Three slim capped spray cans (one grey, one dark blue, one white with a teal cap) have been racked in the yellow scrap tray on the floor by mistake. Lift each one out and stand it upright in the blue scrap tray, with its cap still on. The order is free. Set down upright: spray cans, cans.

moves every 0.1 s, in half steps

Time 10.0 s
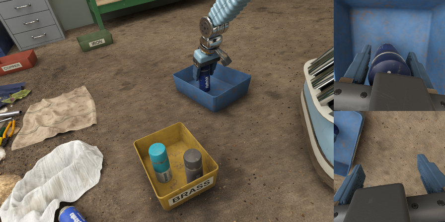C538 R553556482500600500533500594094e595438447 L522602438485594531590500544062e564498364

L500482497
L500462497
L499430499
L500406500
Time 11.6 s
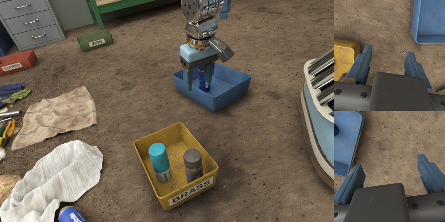C538 R553556482500600500533500594094e595438447 L512578379493599515590500543058e544453338

L479512374489500494500
L479512374489500494500
L477512373489502494500
L477512376489502494500
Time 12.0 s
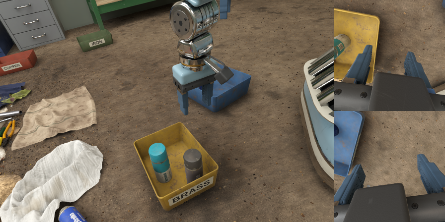C538 R553556482500600500533500594094e595438447 L507581354496600507591500542058e539452325

L479510377489500494500
L480510381490500496500
L482508394492500497500
L484508411494500497500
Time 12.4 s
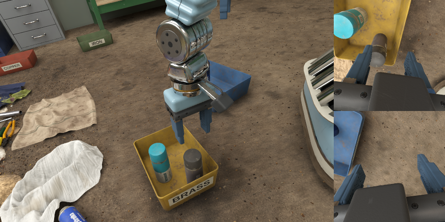C538 R553556481500600500533500594094e595438447 L504583332499600501591500542058e535453312

L487504434496500499500
L491502455
L494498475
hold
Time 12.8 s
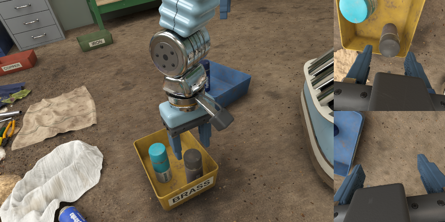C538 R553556481500600500533500594094e595438447 L502584324500600500591500542058e534454306

hold
hold
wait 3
L499498501
hold
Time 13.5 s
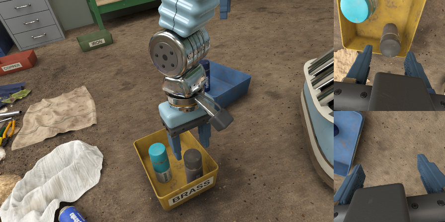C538 R553556481500600500533500594094e595438447 L502584324500600500591500542058e534454306

hold
hold
L503514500
L504534501
L504558501
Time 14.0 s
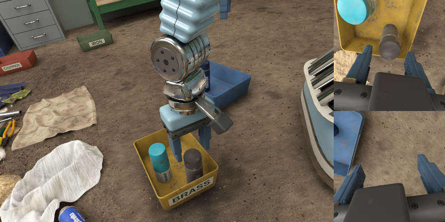C538 R553556481500600500533500594094e595438447 L502587324500600500591500542058e533456307

L501570501
L501570501
L500560500500500500500
L501544499
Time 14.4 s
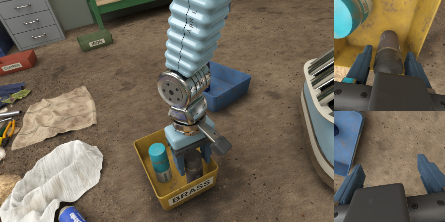C538 R553556481500600500533500594094e595438447 L502601325500600500591500542058e531469309

L500528500
L500512500
hold
hold
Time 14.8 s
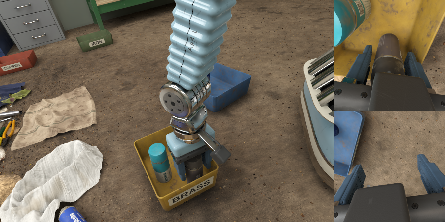C538 R553556481500600500533500594094e595438447 L502605324500600500591500542058e530473309

L500498500500500500480
hold
hold
L501496499
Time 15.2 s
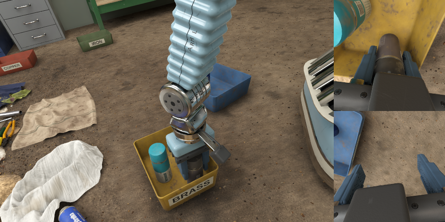C538 R553556481500600500533500594094e595438447 L502605325500600500591500542044e530473309

hold
L500496500500500500493
L500496500500500500504
hold
hold
L500498500
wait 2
